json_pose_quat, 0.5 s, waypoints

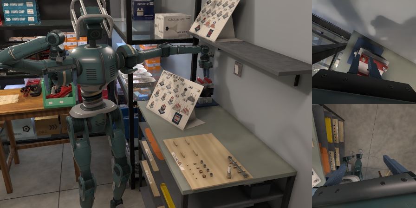R 360 -298 418, 0 0 -100, 0 -100 0, 110. L 119 852 201, 3 19 -98, 99 -10 1, 25. Base. Camera 1566 -637 842, -75 53 -40, 57 82 1
{"right": {"position": [0.360, -0.298, 0.418], "rotation": [0.000, -1.000, 0.000, 0.001], "gripper": 0.110}, "left": {"position": [0.119, 0.852, 0.201], "rotation": [0.060, -0.739, -0.667, -0.075], "gripper": 0.025}, "base": [0.000, 0.000, 0.000]}

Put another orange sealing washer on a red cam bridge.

{"left": {"position": [0.149, 0.841, 0.231], "rotation": [0.135, -0.730, -0.661, -0.109]}}
